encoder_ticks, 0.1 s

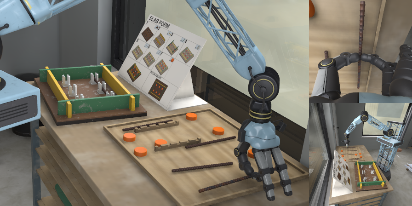R joints 19 60 -28 88 35 40 47, 650 -461 825, -1 -4 -100, -33 -94 4, 2, tips 0 -14 158, 30 114 166, 0 11 160, -30 113 166. Torso joints 569. Camera -492 -1059 1556, 70 60 -39, 67 -74 6
2259,2734,1727,3047,2451,2504,2587,2,0,-14,158,30,114,166,0,11,160,-30,113,166,569

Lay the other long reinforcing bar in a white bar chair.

2248,2711,1727,3066,2432,2505,2564,0,0,-6,153,30,112,166,0,-3,152,-30,112,166,569
